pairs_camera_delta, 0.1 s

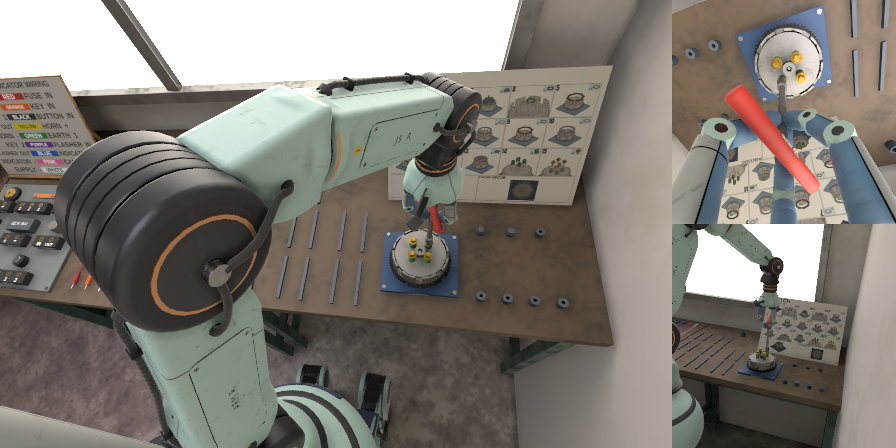R 173 -22 666, 18 47 87, -57 -67 48, 5, tips 0 -12 146, 8 4 147, -9 4 147. Base. Camera 810, -18 -47 -87

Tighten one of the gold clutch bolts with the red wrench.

position x=+1 y=+0 z=+0 rotation rx=+4.7 ry=+12.4 rz=+23.0 grip=-5 thumb thumb_x=+0 thumb_y=+13 thumb_z=-7 index index_x=-12 index_y=-8 index_z=-8 middle middle_x=+11 middle_y=-8 middle_z=-7 | base forward=+0 left=+0 turn_left=+0.0
